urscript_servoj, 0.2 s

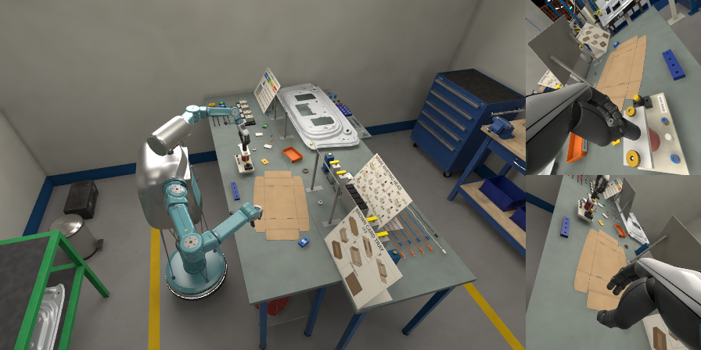R joints 75 84 -68 114 105 -60 -26, 412 -335 248, 0 0 -100, 62 78 0, 40, tips 15 19 124, 24 74 125, 7 74 125. L joints 87 67 -88 74 121 -65 -62, 503 406 197, -1 1 -100, -49 87 1, 11, tips 17 -35 124, 24 -60 124, 6 -62 124. Torso joints 385. Base. Camera 213 -1251 1466, 18 70 -69, 97 -25 0
servoj([1.3087, 1.4685, -1.1850, 1.9903, 1.8244, -1.0399, -0.4453]) # right
rq_move(149) # right
set_thumb([0.015, 0.019, 0.124]) # right
set_index([0.024, 0.074, 0.125]) # right
set_middle([0.007, 0.074, 0.125]) # right
servoj([1.5258, 1.1768, -1.5439, 1.2979, 2.1060, -1.1336, -1.0835]) # left
rq_move(226) # left
set_thumb([0.017, -0.035, 0.124]) # left
set_index([0.024, -0.060, 0.124]) # left
set_middle([0.006, -0.062, 0.124]) # left
set_torso([0.385])
set_base([0.000, 0.000, 0.0000])

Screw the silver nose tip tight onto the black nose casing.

servoj([1.3102, 1.4689, -1.1836, 1.9888, 1.8274, -1.0422, -0.4469]) # right
set_thumb([0.015, 0.020, 0.124]) # right
servoj([1.5464, 0.9823, -1.5469, 0.9644, 2.2015, -1.4833, -1.5920]) # left
rq_move(255) # left
set_thumb([0.014, -0.046, 0.120]) # left
set_index([0.023, -0.057, 0.123]) # left
set_middle([0.006, -0.056, 0.122]) # left
set_torso([0.384])
set_base([0.000, 0.000, 0.0004])
